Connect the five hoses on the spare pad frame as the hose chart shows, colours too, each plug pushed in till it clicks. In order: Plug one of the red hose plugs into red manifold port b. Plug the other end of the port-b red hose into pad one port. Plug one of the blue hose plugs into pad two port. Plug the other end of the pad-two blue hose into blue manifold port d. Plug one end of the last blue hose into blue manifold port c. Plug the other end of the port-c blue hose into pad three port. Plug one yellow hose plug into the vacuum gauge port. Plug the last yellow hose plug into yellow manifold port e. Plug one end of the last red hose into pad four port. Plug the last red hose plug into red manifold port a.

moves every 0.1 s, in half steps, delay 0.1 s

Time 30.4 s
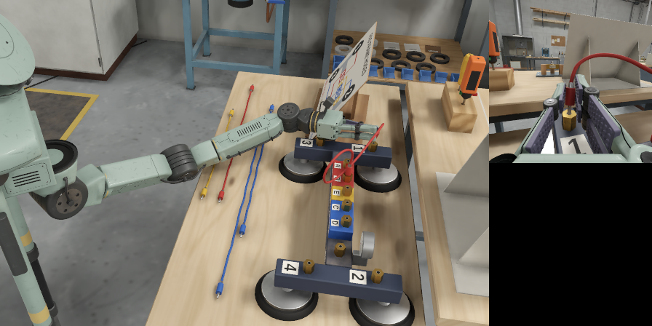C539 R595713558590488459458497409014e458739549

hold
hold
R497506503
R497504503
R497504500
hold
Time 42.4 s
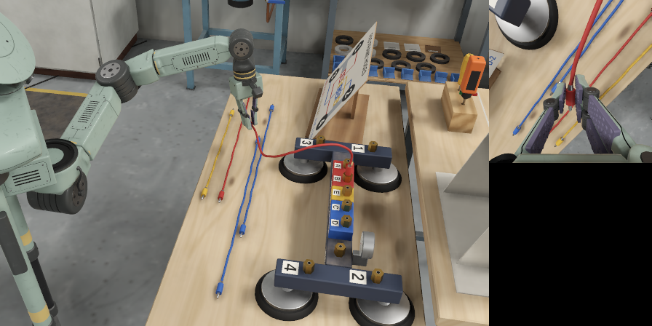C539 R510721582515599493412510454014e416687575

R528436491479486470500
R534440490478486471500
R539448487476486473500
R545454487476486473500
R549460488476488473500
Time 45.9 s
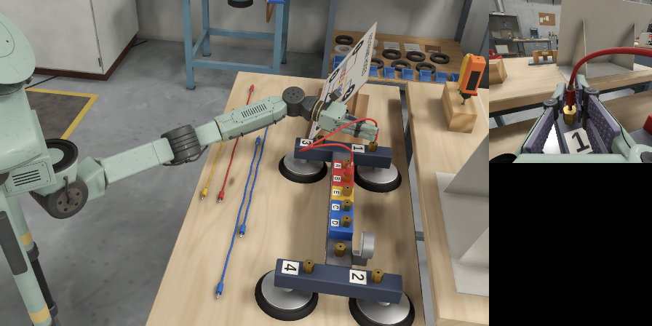C539 R595714558587507451451499413014e461722550

R501514499
hold
hold
R503520500
R503528500
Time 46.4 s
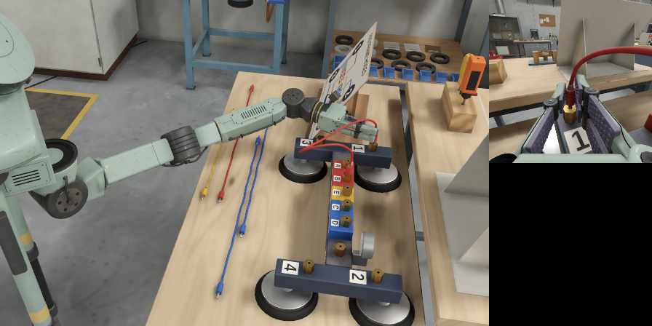C539 R595715558587506451451500413014e461723550

R501528499500500503500
R503534500
R504540498502500507500
R504544498
R503538500
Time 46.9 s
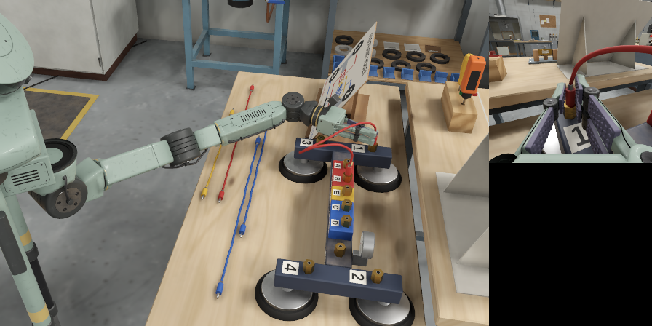C539 R595717558587505451451499413014e461725550

hold
hold
R503516500502502507500
R503500500
R501496499502500504500
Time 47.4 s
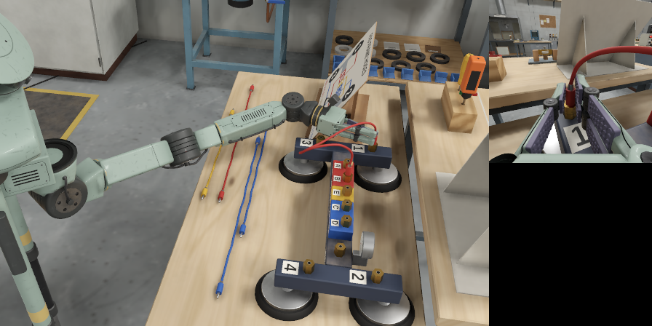C539 R595717558587506451451499413014e461724550

hold
R500496500
hold
hold
R500496500500500500514
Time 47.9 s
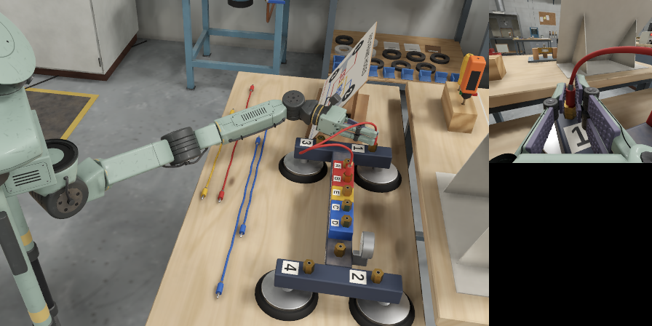C539 R595717558587507451451499413014e461724550

hold
hold
hold
hold
hold
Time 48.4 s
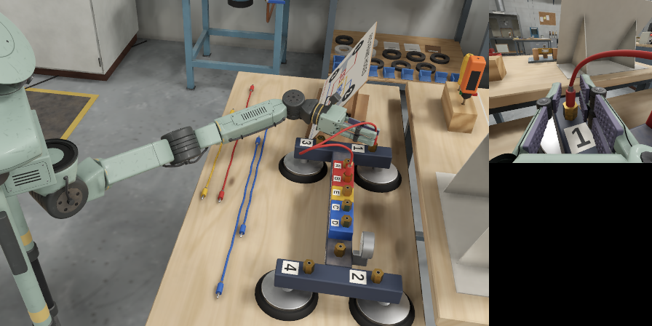C539 R595717558587507451451499413028e461723550

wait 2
R461494521
R422486542
R401480550500500503500
R408470529496500507500
R423456491491500519500
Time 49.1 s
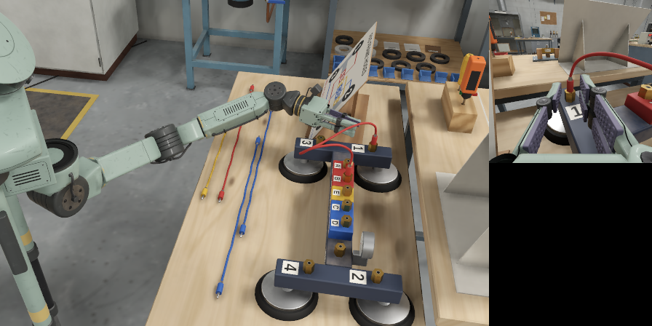C539 R580713565587508452452498413028e447730562

R439442460487498529500
R450436440486498533500
R452438434484496535500
R454444435484496535500
R455450437484494535500
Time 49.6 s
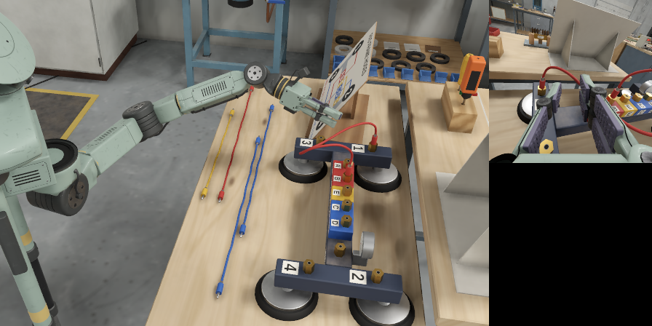C539 R565698553584525453458475413028e431718574

R457454438484494535500
R457456435487492534500
R457462435487490534500
R455466437487490532500
R455472437487488534500e478416482
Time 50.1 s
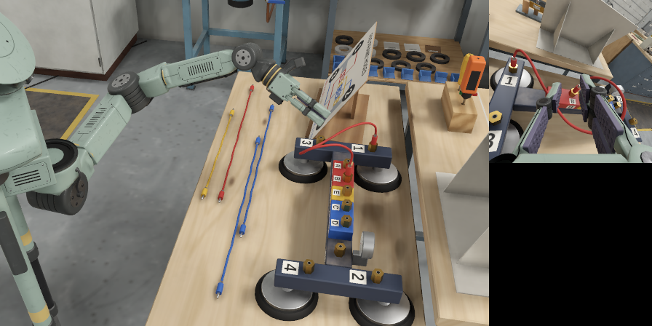C539 R553687537577545455477454414028e423695575

R457476435487486534500e484418477
R457480435488486533500e494444480
R455486437490486531500e505470486
R455492437490484531500e514482488
R455496434491482533500e519486485
